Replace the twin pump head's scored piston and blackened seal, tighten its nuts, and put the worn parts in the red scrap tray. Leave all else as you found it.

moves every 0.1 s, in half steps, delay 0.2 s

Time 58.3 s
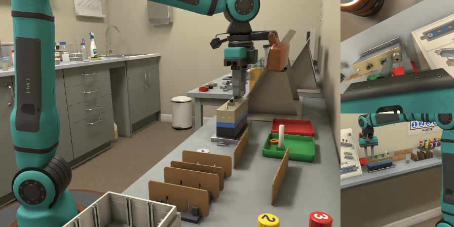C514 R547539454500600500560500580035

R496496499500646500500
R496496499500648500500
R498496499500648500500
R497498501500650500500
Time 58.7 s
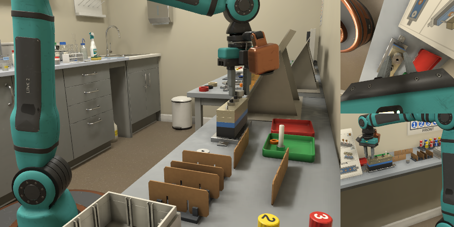C514 R547539454500600500598500518033

R497498501500650500500
R497498501500650500500
R498496499500648500500
R498496499500634500487
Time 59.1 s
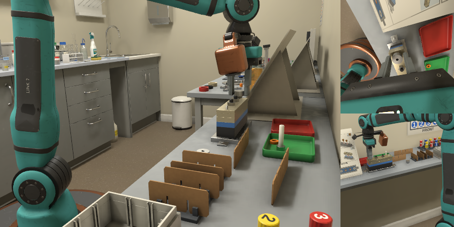C514 R547539454500600500582500443033

R498496499500560500500
R498498499500474500500
R498498499500402500500
R498498499500368500500
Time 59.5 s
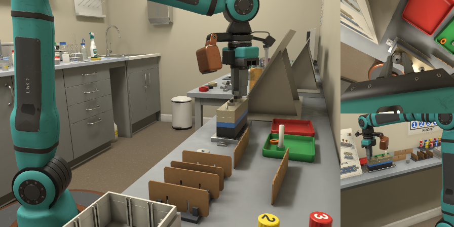C514 R547539454500600500536500407026

R497498501500356500500
R497498501500352500500
R497498501500352500500
R497498501500352500500
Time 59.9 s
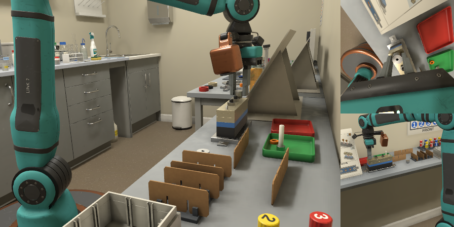C514 R547539454500600500585500448026

R497498501500352500500
R497498501500350500500
R498498499500350500500
R498498499500358500500
